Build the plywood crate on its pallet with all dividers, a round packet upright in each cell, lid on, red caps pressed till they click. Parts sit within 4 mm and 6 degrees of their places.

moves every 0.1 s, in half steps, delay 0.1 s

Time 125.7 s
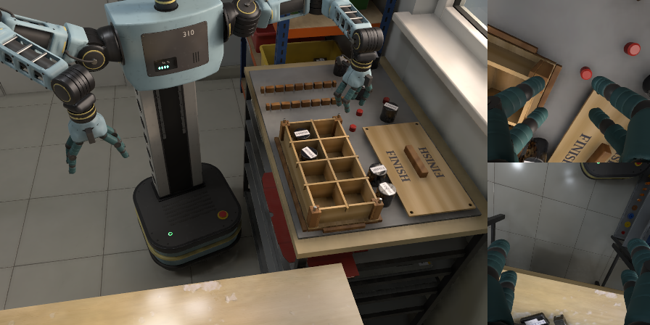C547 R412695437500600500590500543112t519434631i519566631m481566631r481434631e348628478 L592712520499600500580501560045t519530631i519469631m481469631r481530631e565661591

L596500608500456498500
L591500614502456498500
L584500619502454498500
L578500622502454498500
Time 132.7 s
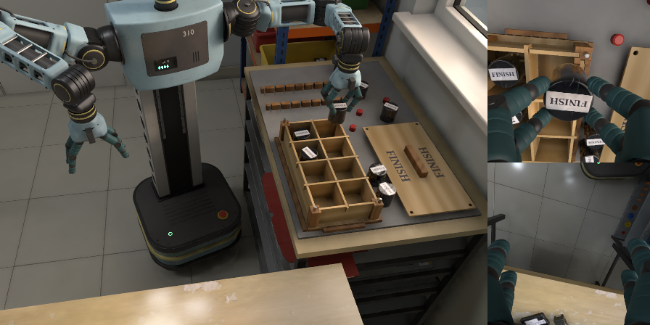C547 R412695437500600500590500543112t519434631i519566631m481566631r481434631e348627478 L575704502501600500598499521034t519525631i519475631m481475631r481524631e570665578

L481582489
L492586499
L498576502
L498562502
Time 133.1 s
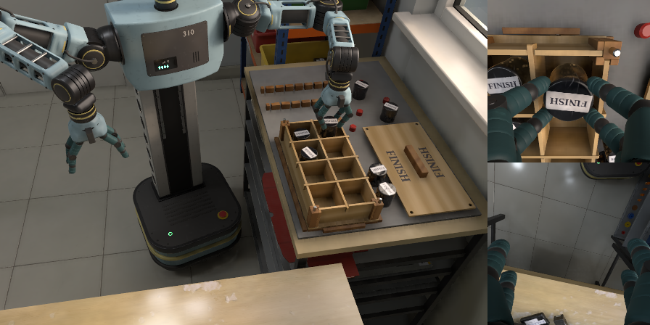C547 R412695437500600500590500543112t519434631i519566631m481566631r481434631e348627478 L571718500500600501599500516034t519525631i519475631m481475631r481524631e570668576

L498544502
L498528502
L500516502
L500506502
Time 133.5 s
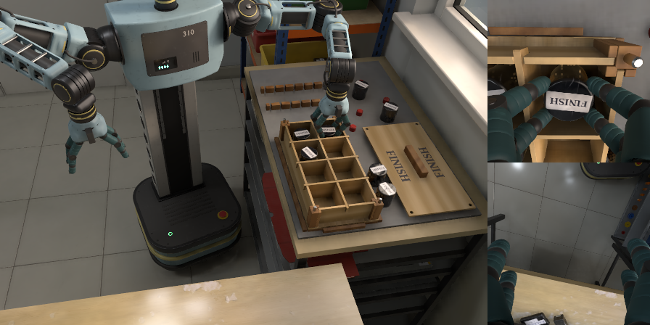C547 R412695437500600500590500543112t519434631i519566631m481566631r481434631e348627478 L571725500500600500599500516034t519525631i519475631m481475631r481524631e570669576

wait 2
L500502502t500495499i500509498m500509498r500492498
Lt500499500i500499500m500499500r500499500
Lt500502500i500498500m500498500r500502500
L500500502t500504500i500496500m500496500r500504500
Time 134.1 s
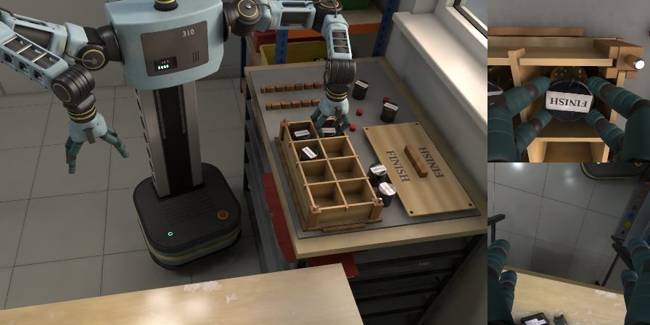C547 R412695437500600500590500543112t519434631i519566631m481566631r481434631e348627478 L571726500500600500599500517034t519525631i519474631m481475631r481524631e570669576

Lt500505500i500496500m500496500
L498498502r500504500
Lt500505500i500495500m500495500r500504500
L500496502i500494500m500495500r500504500
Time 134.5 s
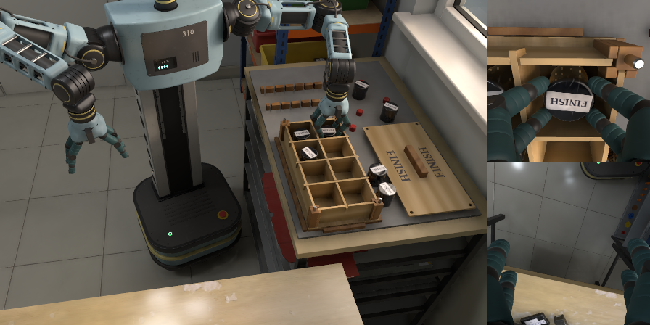C547 R412695437500600500590500543112t519434631i519566631m481566631r481434631e348627478 L571725500500600500599500517037t519527630i519473631m481474631r481526631e570669576

L500482502t500504500m500495500r500504500
L502464502t499504500i500494500m500495500r500504500
L511440508
L526426518t500500501i500499500m500499500r500501500
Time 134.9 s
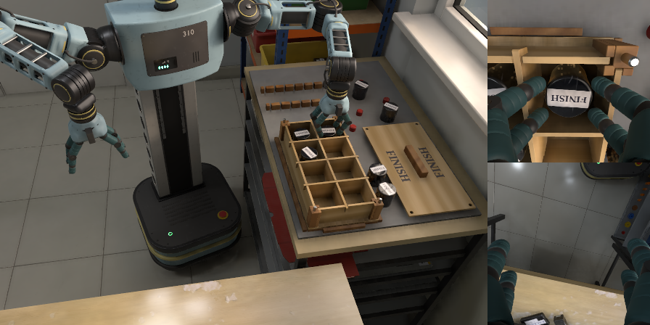C547 R412695437500600500590500543112t519434631i519566631m481566631r481434631e348627478 L571723500500600500599500517045t519530630i519469631m481469631r481530631e570669576

L554440536i500502500m500501500
L581462554
L606484567
L617494575
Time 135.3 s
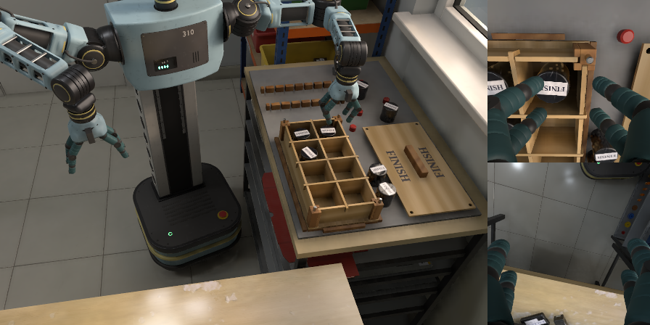C547 R412695437500600500590500543112t519434631i519566631m481566631r481434631e348627478 L579713504500600500599500517046t519531631i519468631m481469631r481531631e569665580

L622498578
L622498580
L622498580
L622498580
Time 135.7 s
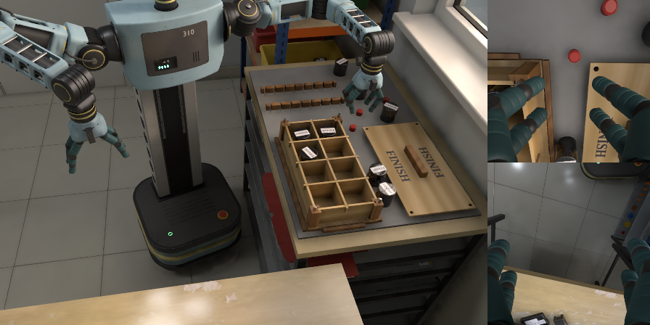C547 R412695437500600500590500543112t519434631i519566631m481566631r481434631e348627478 L599713517499600500599501516045t519530631i519469631m481469631r481531631e567662586

L622500578
L621504576
L602520567
L579538554
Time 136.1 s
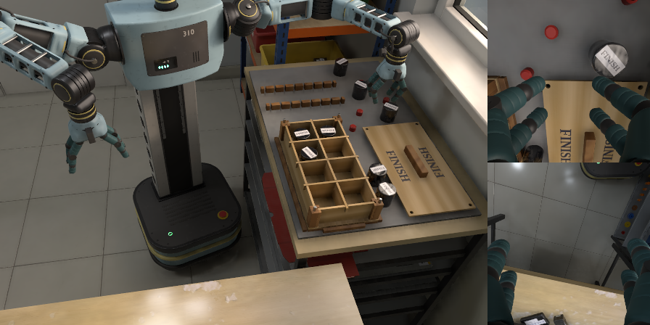C547 R412695437500600500590500543112t519434631i519566631m481566631r481434631e348627478 L620713529499600500599501516045t519530631i519469631m481469631r481531631e568663585

L548552533
L524554518
L507540505
hold
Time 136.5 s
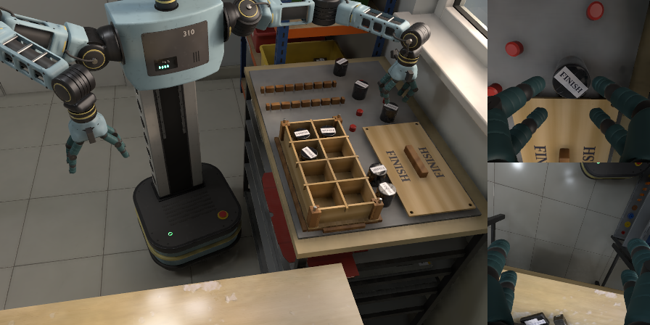C547 R412695437500600500590500543112t519434631i519566631m481566631r481434631e348627478 L630721536499600500599501517045t519530631i519469631m481469631r481531631e569666581

hold
hold
L498498502
hold
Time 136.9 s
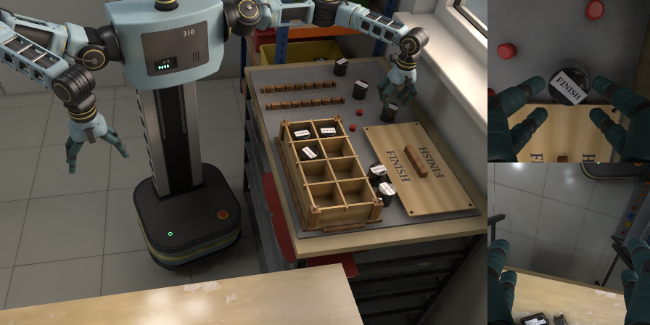C547 R412695437500600500590500543112t519434631i519566631m481566631r481434631e348627478 L631723536500600500599500517045t519530631i519469631m481469631r481531631e569666581

L498502502
L498510502
L498518500
L498526500
L498528500
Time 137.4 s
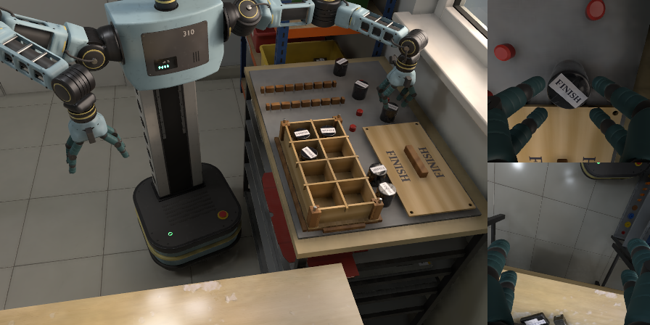C547 R412695437500600500590500543112t519434631i519566631m481566631r481434631e348627478 L631725536500600500599500517045t519530631i519469631m481469631r481531631e569666581

L498526502
L498518502
L498510502
hold
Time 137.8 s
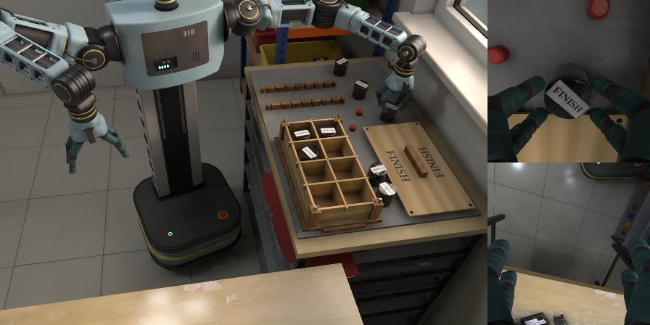C547 R412695437500600500590500543112t519434631i519566631m481566631r481434631e348627478 L631729536500600500599500517045t519530631i519469631m481469631r481531631e569667580

hold
hold
Lt500495500i500504501m500504501r500496501
L498500500
Lt500495500i500505500m500505500r500496500
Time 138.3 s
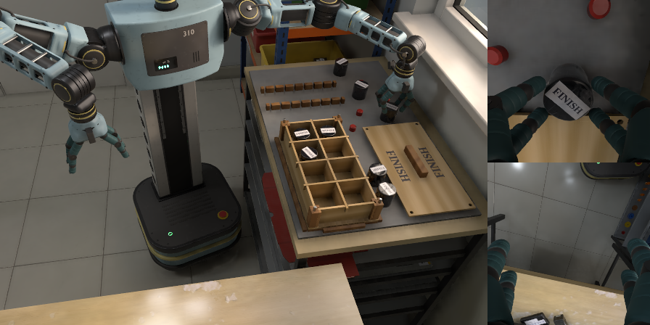C547 R412695437500600500590500543112t519434631i519566631m481566631r481434631e348627478 L631730536500600500599500517041t519528631i519471631m481471631r481529631e569667580

L498498500t500495500i500505500m500505500r500495500
L498496502t499500500i500501500m500506500r500495500
L498492502m500501500r500495500
L498478502t500496499i500506499m500505499r500496499
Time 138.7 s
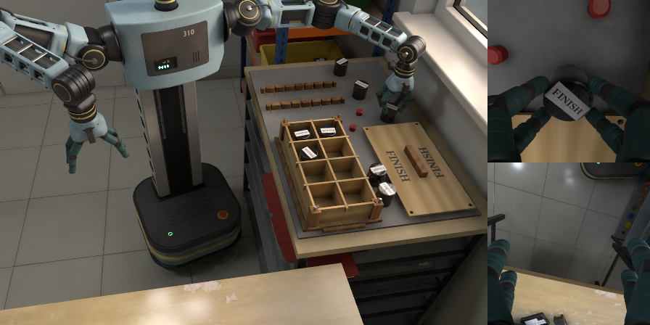C547 R412695437500600500590500543112t519434631i519566631m481566631r481434631e348627478 L631730536500600500599500517037t519526632i519473632m481474632r481526631e569667580

L496458499t500491498i500512497m500511497r500491497
L493430493t500490497i500514496m500513496r500489496
L486408484r500489497
L470402457m500513496r500489497
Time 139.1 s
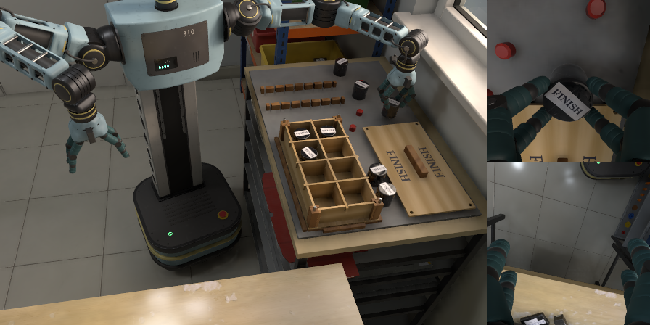C547 R412695437500600500590500543112t519434631i519566631m481566631r481434631e348627478 L630722535500600500599500516034t519524631i519474631m481475631r481524631e569666581

L451412430t500490498i500515496m500515496r500487497
L435438406t500489497i500516495m500516495r500485496
L424464392i500517495m500517495
L421482386r500485495
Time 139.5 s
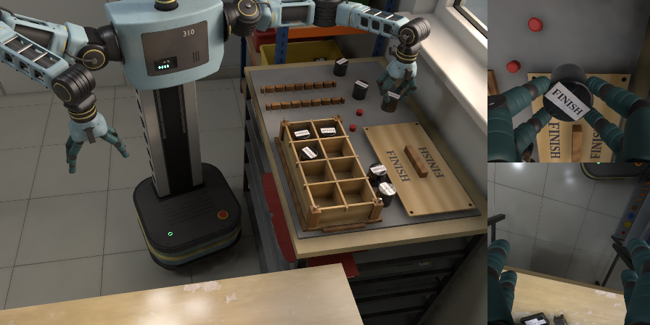C547 R412695437500600500590500543112t519434631i519566631m481566631r481434631e348627478 L621709521500600500599500517033t519524631i519475631m481475631r481524631e570666577

L418492381
L420494382
L418494381
L418494381
